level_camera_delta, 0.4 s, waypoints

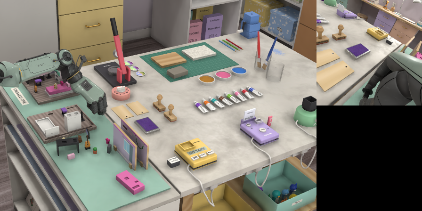R -183 1145 1783, 17 97 19, 79 -2 -62, 8, tips 20 36 149, 21 72 150, 8 53 80, -13 50 72. Camera 1951, 3 53 85, 100 -5 0

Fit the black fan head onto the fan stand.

R495481496501449500492t501507499i501493499m500500500r500500500
